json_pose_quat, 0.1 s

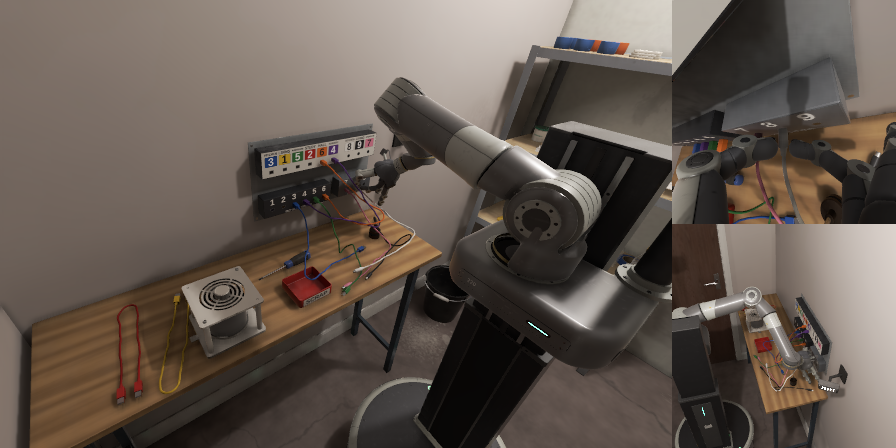R -114 -689 993, 45 -62 -65, -81 4 -59, 13, tips 0 -20 156, 30 126 156, 0 16 158, -30 127 155. Base. Camera 655 162 1562, -52 -66 -55, -81 58 7
{"arm": {"position": [-0.114, -0.689, 0.993], "rotation": [0.013, 0.553, -0.720, 0.420], "gripper": 0.013, "thumb": [0.000, -0.020, 0.156], "index": [0.030, 0.126, 0.156], "middle": [0.000, 0.016, 0.158], "ring": [-0.030, 0.127, 0.155]}, "base": [0.000, 0.000, 0.000]}

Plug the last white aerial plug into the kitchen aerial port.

{"arm": {"position": [-0.122, -0.668, 1.009], "rotation": [0.013, 0.553, -0.719, 0.420], "gripper": 0.016, "thumb": [0.000, -0.021, 0.157], "index": [0.030, 0.125, 0.157], "middle": [0.000, 0.019, 0.159], "ring": [-0.030, 0.126, 0.155]}}
